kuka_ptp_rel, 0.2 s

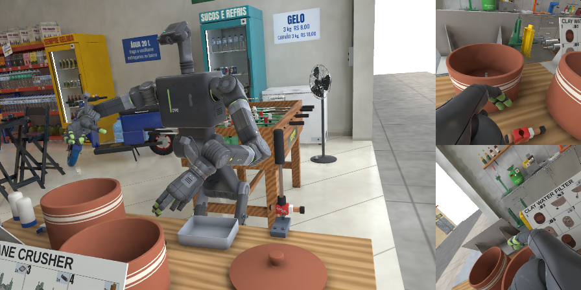R joints 65 57 -68 114 34 -25 126, 538 -103 346, 26 93 -26, 96 -27 0, 96, tips 15 -12 123, 23 106 124, 6 106 125, -10 40 67, -21 39 60. L joints 33 30 -12 81 63 -64 18, 585 235 140, 3 -64 -77, -100 -3 -1, 73, tips 15 -3 124, 24 -90 125, 6 -93 125, -10 -40 67, -21 -39 60. Torso joints 351. Base. Camera 1320 833 556, -85 -46 -25, -45 89 -10

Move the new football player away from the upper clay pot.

R: PTP_REL {A1 -0.04, A2 0.05, A3 0.06, A4 0.13, A5 -0.07, A6 -0.06, A7 0.06}
L: PTP_REL {A1 3.85, A2 -1.19, A3 -2.34, A4 -8.25, A5 0.84, A6 -0.08, A7 -7.41}
L: GRIP(67.4)
L: SET_middle({middle_x 0.5, middle_y 1.5, middle_z 0.0})
